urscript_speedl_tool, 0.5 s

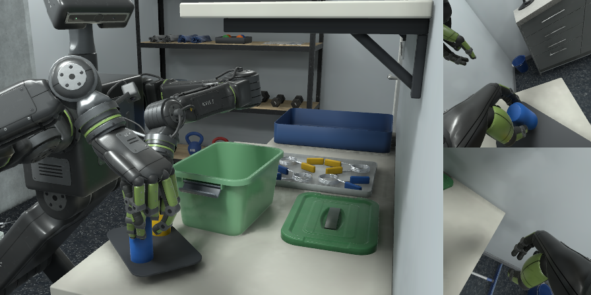R -106 291 626, 0 100 0, 90 0 -44, 24, tips 15 27 124, 23 66 126, 6 66 125, -10 40 66, -22 39 59. L -157 395 821, -10 99 4, 7 -3 100, 36, tips 14 -21 124, 23 -72 125, 5 -72 125, -10 -42 57, -21 -40 52. Base. Camera 487, 0 28 96, 100 0 0

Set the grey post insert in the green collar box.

speedl(in_tool([0.000, 0.000, 0.000, 0.00, 0.00, 0.00]), a=5) # right
rq_move(188) # right
set_thumb([0.000, 0.000, 0.000]) # right
set_index([0.000, 0.000, 0.000]) # right
set_middle([0.000, 0.000, 0.000]) # right
set_ring([0.000, 0.000, 0.000]) # right
set_little([0.000, 0.000, 0.000]) # right
speedl(in_tool([0.005, 0.002, -0.036, -0.01, 0.00, -0.05]), a=5) # left
rq_move(198) # left
set_thumb([0.000, 0.000, 0.000]) # left
set_index([0.000, 0.000, 0.000]) # left
set_middle([0.000, 0.000, 0.000]) # left
set_ring([0.000, -0.002, 0.000]) # left
set_little([-0.001, -0.002, 0.000]) # left
set_base([0.000, 0.000, 0.000])
